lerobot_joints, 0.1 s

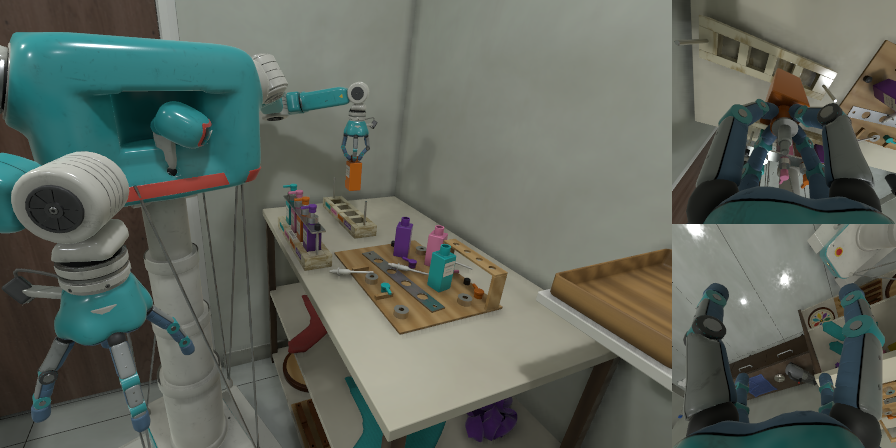R joints 68 46 -69 92 -100 86 148, 485 -202 214, 0 0 -100, 0 100 0, 126, tips 0 -73 123, 72 0 123, 0 72 123, -72 0 123. L joints -62 39 69 112 -104 102 6, -39 659 255, 0 0 -100, 70 72 0, 19, tips 0 16 123, 17 0 123, 0 -17 123, -16 0 123. Torso joints 579. Base. Camera 867 -232 542, -68 62 -40, 66 75 4
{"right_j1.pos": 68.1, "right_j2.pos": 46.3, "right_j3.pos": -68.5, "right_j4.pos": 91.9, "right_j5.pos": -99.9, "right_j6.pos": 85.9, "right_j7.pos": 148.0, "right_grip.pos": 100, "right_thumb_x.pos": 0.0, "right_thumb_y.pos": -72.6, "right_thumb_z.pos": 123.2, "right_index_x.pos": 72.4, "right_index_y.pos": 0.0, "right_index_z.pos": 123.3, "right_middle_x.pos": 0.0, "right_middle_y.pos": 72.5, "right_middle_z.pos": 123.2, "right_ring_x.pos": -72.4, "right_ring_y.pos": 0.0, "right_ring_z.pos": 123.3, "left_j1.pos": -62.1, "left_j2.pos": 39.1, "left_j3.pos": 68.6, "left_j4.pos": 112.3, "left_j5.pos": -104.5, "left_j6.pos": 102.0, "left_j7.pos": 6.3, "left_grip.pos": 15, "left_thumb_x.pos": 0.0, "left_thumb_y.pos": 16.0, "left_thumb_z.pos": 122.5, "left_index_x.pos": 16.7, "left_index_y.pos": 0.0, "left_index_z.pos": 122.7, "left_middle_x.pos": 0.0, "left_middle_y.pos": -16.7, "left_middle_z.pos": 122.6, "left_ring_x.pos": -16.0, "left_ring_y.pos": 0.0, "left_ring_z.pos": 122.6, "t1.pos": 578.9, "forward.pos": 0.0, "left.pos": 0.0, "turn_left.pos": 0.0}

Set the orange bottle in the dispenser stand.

{"right_j1.pos": 68.1, "right_j2.pos": 46.3, "right_j3.pos": -68.5, "right_j4.pos": 91.9, "right_j5.pos": -99.9, "right_j6.pos": 85.9, "right_j7.pos": 148.0, "right_grip.pos": 100, "right_thumb_x.pos": 0.0, "right_thumb_y.pos": -72.5, "right_thumb_z.pos": 123.2, "right_index_x.pos": 72.3, "right_index_y.pos": 0.0, "right_index_z.pos": 123.3, "right_middle_x.pos": 0.0, "right_middle_y.pos": 72.3, "right_middle_z.pos": 123.3, "right_ring_x.pos": -72.3, "right_ring_y.pos": 0.0, "right_ring_z.pos": 123.3, "left_j1.pos": -59.7, "left_j2.pos": 37.1, "left_j3.pos": 63.5, "left_j4.pos": 110.5, "left_j5.pos": -109.0, "left_j6.pos": 98.5, "left_j7.pos": 8.5, "left_grip.pos": 4, "left_thumb_x.pos": 0.0, "left_thumb_y.pos": 0.4, "left_thumb_z.pos": 113.8, "left_index_x.pos": -8.3, "left_index_y.pos": -2.0, "left_index_z.pos": 107.7, "left_middle_x.pos": 0.0, "left_middle_y.pos": 9.1, "left_middle_z.pos": 107.3, "left_ring_x.pos": 8.0, "left_ring_y.pos": -2.0, "left_ring_z.pos": 107.6, "t1.pos": 578.8, "forward.pos": 0.1, "left.pos": 0.0, "turn_left.pos": 0.0}
